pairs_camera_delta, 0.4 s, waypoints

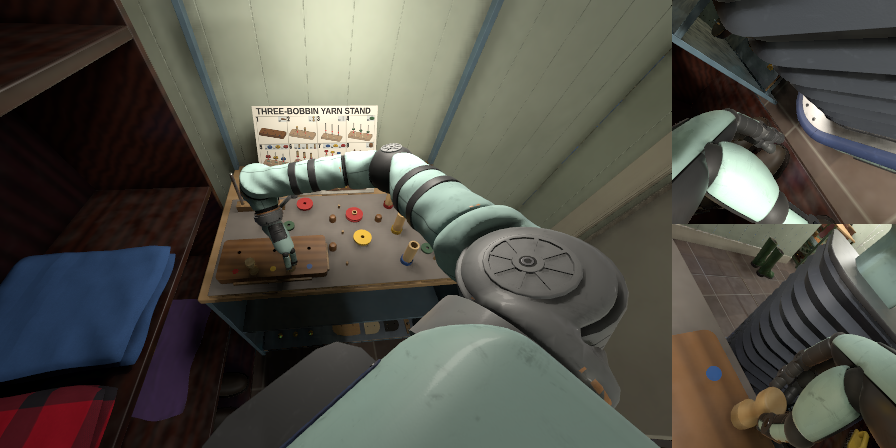R -122 89 594, -3 63 77, 45 70 -56, 18, tips 11 23 104, 18 55 105, 3 53 104. L -245 768 612, 1 82 57, 14 56 -82, 81, tips 13 10 103, 18 -89 104, 3 -90 105. Base. Head -36 48. Camera 1435, 4 -63 -77

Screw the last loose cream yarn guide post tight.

R: position x=+1 y=+0 z=+0 rotation rx=-1.5 ry=+27.3 rz=+33.8 grip=-16 thumb thumb_x=+5 thumb_y=+27 thumb_z=-11 index index_x=-2 index_y=-18 index_z=-7 middle middle_x=+0 middle_y=-7 middle_z=-3 | L: position x=+0 y=+0 z=+0 rotation rx=+0.0 ry=+0.0 rz=+0.0 thumb thumb_x=+0 thumb_y=+0 thumb_z=+0 | base forward=+0 left=+0 turn_left=+0.0
